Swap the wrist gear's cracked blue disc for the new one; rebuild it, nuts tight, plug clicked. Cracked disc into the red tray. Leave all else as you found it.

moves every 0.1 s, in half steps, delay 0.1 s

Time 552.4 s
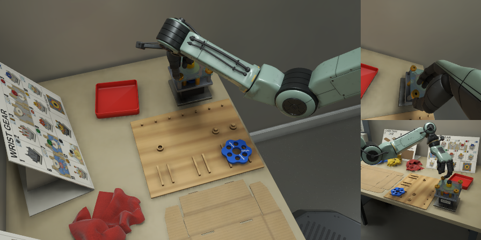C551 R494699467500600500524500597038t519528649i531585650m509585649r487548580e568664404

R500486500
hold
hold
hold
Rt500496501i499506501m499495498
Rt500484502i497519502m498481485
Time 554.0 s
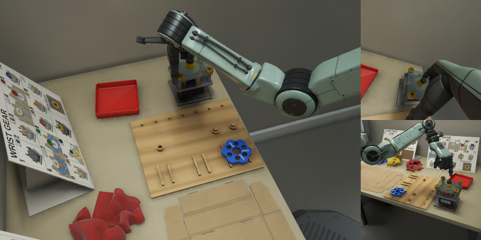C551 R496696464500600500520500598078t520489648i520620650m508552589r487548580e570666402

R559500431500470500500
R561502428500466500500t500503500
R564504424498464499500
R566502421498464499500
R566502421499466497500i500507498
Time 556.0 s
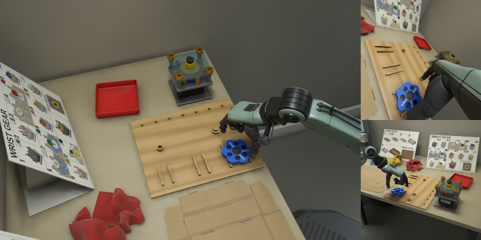C551 R539724412500600501426500567067t519497649i520614650m508552589r487548580e644690374

hold
R502516501
R504534500500498500500
R504540500
R502536501
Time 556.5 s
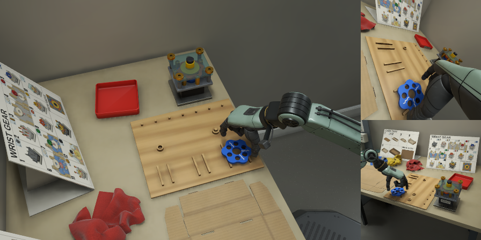C551 R540729413500600500426500567067t519497649i520614650m508552589r487548580e646689373

R500526500
R500516500
R500508500
hold
hold
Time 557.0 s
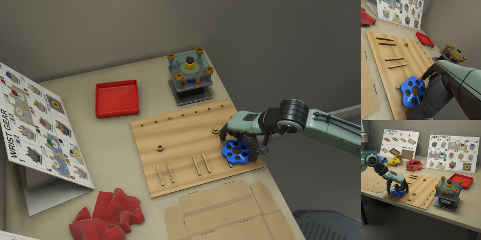C551 R539734413500600501426500567067t519497649i520614650m508552589r487548580e647689373

Rt500502500i500498500
Rt500505500i500495500
hold
Rt500505500i500495500
Rt500505500i500495500
Rt500505500i500495500
Rt500505500i499495500
Rt500501500i499500500
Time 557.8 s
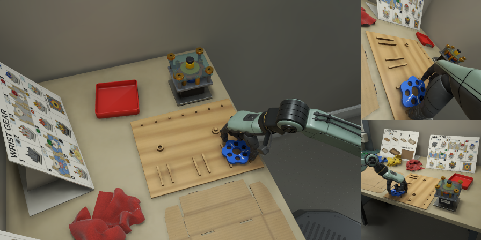C551 R540734413500600500426500567055t519504649i520606650m508552589r487548580e647689373

Rt501514500i501486500m500500499r500500498
Rt502529498i503472498m500500496r500500496
Rt502541495i504461494
Rm500500496r500500496
Rt503542494i504460493m500500496r500500497
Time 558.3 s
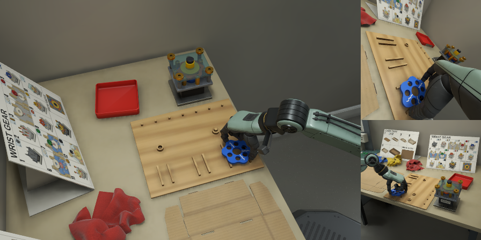C551 R540734413500600500426500567052t519507649i519603650m508552586r487549576e647689373

Rm500500496r500500497
Rm500500496r500500497
hold
R500494500m500500496r500501497
R500484500
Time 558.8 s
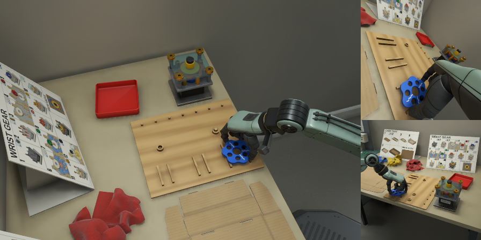C551 R540734413500600500426500567052t519507649i519603650m508553580r487549572e647689373

R498466499m500501497r500501497
R498448499
R500440500m500501498r500501498
R500444500
R500466500
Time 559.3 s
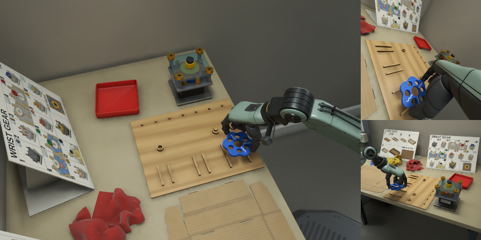C551 R540722413500600501426499567052t519507649i519603650m508554576r487550568e645690373

R500488500498500499500r500501499
hold
hold
B501500500
B509500500
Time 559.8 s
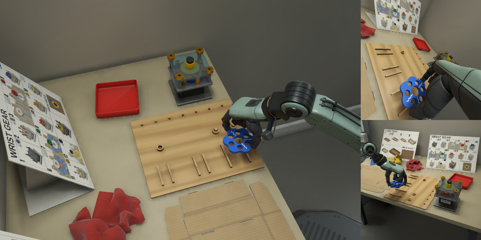C551 R539719413500600500426500567052t519507649i519603650m508554575r487551567e643690374

B522500500
B534500500
B541500500
B543500500
R500500500 B537500500
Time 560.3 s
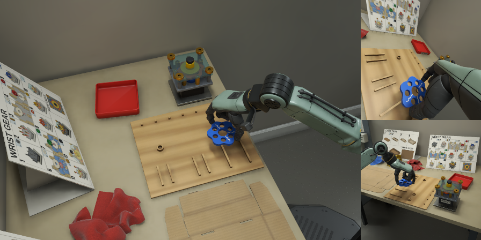C551 R526719421500600500426500567052t519507649i519603650m508554575r487551567e632690381

B525500500
B511500500
hold
hold
hold
